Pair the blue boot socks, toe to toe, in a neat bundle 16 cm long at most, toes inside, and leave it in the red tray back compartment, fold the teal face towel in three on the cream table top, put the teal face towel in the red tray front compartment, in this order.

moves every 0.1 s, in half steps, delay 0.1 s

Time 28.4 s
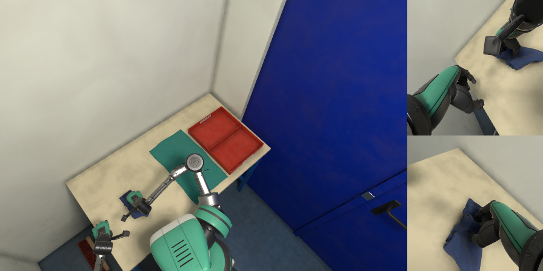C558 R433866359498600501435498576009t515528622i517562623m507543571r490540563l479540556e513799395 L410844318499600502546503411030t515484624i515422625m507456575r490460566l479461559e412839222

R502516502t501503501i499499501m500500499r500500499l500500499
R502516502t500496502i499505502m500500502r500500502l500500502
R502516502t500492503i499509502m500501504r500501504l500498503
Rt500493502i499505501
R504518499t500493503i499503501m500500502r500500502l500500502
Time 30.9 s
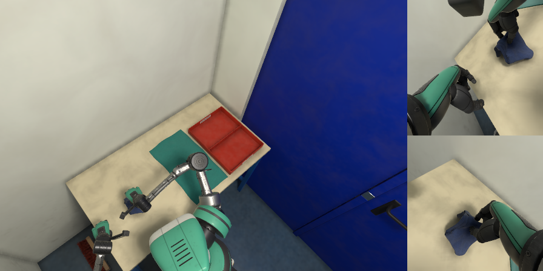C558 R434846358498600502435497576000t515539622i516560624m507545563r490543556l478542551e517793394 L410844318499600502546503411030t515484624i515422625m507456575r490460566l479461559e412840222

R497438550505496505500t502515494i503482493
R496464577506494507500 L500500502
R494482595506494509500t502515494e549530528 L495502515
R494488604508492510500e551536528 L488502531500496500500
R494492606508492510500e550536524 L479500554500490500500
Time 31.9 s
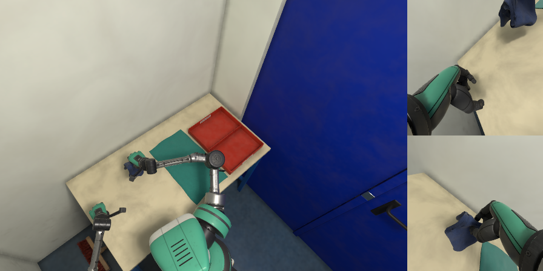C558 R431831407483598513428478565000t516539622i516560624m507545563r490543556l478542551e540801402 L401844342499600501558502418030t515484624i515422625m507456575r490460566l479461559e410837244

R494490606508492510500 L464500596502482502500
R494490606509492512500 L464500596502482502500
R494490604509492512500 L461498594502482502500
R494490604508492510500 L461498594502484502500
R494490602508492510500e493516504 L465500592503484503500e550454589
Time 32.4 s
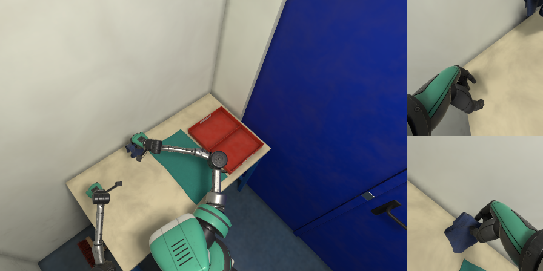C558 R429829436472594519425467558000t516539622i516560624m507545563r490543556l478542551e545806403 L391844369499600501570501429030t515484624i515422625m507456575r490460566l479461559e416830269

R494490602508494510500e485516505 L469500585501486504500e560442585
R494490602509494512500 L475498563502488502500e558446569
R494490602509492512500 L482498541502492502500e552462550
R493488600508492510500 L490496521503496503500
R492490594508492510500
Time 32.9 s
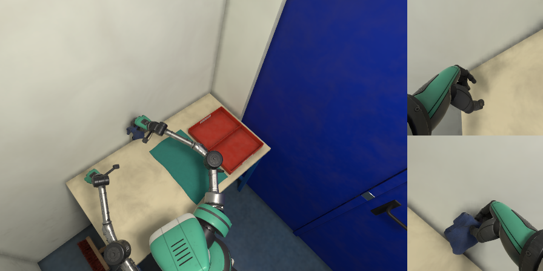C558 R427826465463590523425456549000t516539622i516560624m507545563r490543556l478542551e539809404 L385844386499600501577501436030t515484624i515422625m507456575r490460566l479461559e432817290

R491492572508494508500
R494494546506498507500 L498498498
R498498537t500521492i502487494
R494502530498502502500
Rt500524492
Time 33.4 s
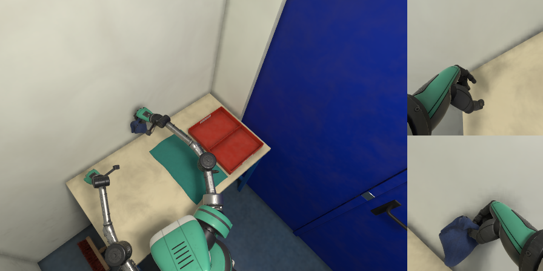C558 R427824476457586526425449543001t518531624i518551623m507543559r490543555l478542550e530811404 L385843384497600502577503436030t515484624i515422625m507456575r490460566l479461559e433816291

R496512509498500498500t500525492 B500500500
R496510509498500498500
Ri502489495
hold
R492508512t500525491i502488494
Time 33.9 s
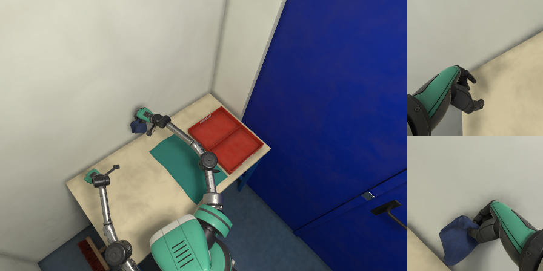C558 R427824476457586527425449542000t518532625i518552623m507544560r490543556l478542551e532811404 L385844385497600502577503436030t515484624i515422625m507456575r490460566l479461559e433816291

R492508510i501487494
R493508506
hold
R495508505
hold
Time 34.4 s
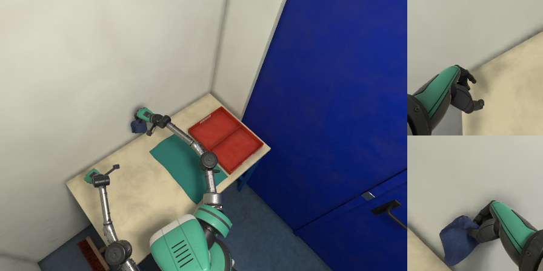C558 R427824476456586527425449542000t517533625i517553624m507544561r490543556l478542551e532811404 L385844385498600502577503436030t515484624i515422625m507456575r490460566l479461559e433816291

hold
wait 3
R500508498
R508508488
R519504473i503485493
R528496461
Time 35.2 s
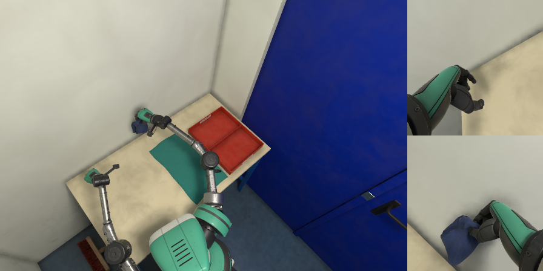C558 R429826474457586526425450543000t516535624i516555624m507545562r490543556l478542551e535811404 L384845386498600501577503436030t515484624i515422625m507456575r490460566l479461559e433817291

R529494463
R519498473
R507502486 L500500500
hold
Rt500516495i501489496
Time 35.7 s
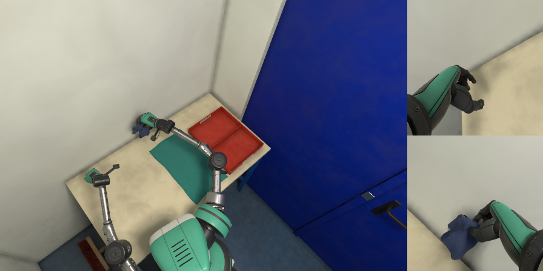C558 R434825468457587526425450543000t516536624i518555624m507545563r490543556l478542551e545812404 L385844386498600502577503436030t515484624i515422625m507456575r490460566l479461559e433816291

Rt500510497i500495498
hold
Rt500511497
Ri501493498
B496496495
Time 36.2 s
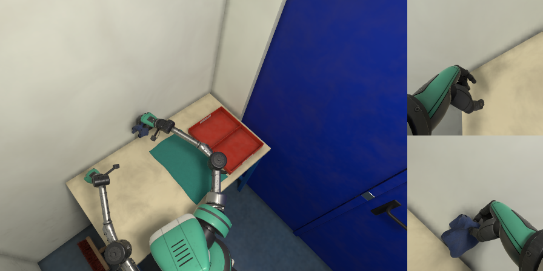C558 R434825468457587526425450543000t516536624i517557625m507545563r490543556l478542551e545811404 L385844386498600502577503436030t515484624i515422625m507456575r490460566l479461559e433816291

B488490486
B479483477
Ri501492497 B472477469
B466473462
B462471458
